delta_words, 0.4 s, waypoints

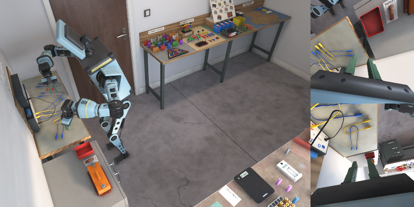R -839 1169 1420, 30 77 -57, 88 1 48, 30. L -630 1199 1069, -26 97 3, -11 0 -99, 30. Base. Camera 1432, -1 68 73, 100 2 0

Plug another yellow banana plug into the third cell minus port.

R right 60 down 36 away 4 tipaway 2 ccw 42 tipleft 1 L right 0 B500500500
